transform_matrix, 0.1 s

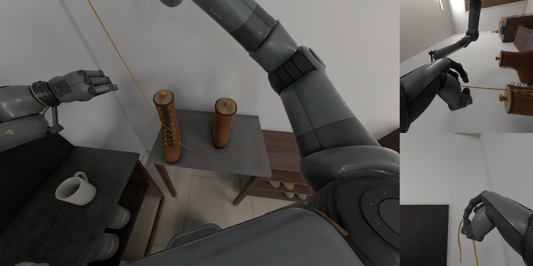R 605 134 685, -5 98 -18, 53 18 83, 0, tips 17 38 108, 24 51 109, 6 45 65, -13 42 58. L 578 147 397, 65 -66 -37, 44 73 -52, 4, tips 17 -32 108, 25 -61 109, 6 -44 75, -13 -40 67. Base. Camera 125 -21 630, 62 -17 -76, -27 -96 0
right matrix: -0.849 0.526 -0.045 0.605 0.060 0.180 0.982 0.134 0.525 0.831 -0.184 0.685; gripper: 0.000; thumb: 0.017 0.038 0.108; index: 0.024 0.051 0.109; middle: 0.006 0.045 0.065; ring: -0.013 0.042 0.058
left matrix: -0.617 0.443 0.651 0.578 -0.178 0.727 -0.664 0.147 -0.767 -0.525 -0.369 0.397; gripper: 0.004; thumb: 0.017 -0.032 0.108; index: 0.025 -0.061 0.109; middle: 0.006 -0.044 0.075; ring: -0.013 -0.040 0.067
base: 0.000 0.000 0.000

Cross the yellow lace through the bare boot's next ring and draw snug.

right matrix: -0.850 0.525 -0.044 0.604 0.060 0.180 0.982 0.134 0.524 0.831 -0.185 0.702; thumb: 0.018 0.043 0.106; index: 0.024 0.047 0.107
left matrix: -0.616 0.446 0.650 0.578 -0.177 0.725 -0.666 0.147 -0.768 -0.525 -0.367 0.397; thumb: 0.017 -0.032 0.107; middle: 0.006 -0.043 0.075
